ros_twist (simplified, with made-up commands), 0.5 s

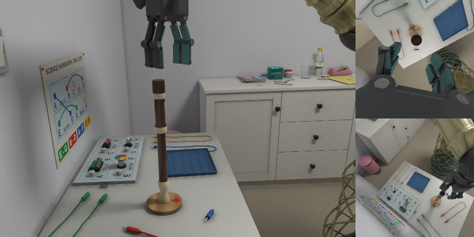R 866 -67 388, 1 -1 -100, -93 -38 -1, 70. Camera 1090 574 465, -34 -89 -30, -93 36 -3

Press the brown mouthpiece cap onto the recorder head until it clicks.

twist: {linear: {x: -0.054, y: 0.091, z: 0.023}, angular: {x: 0.00, y: 0.00, z: 0.00}}
gripper: {position: 0.070}
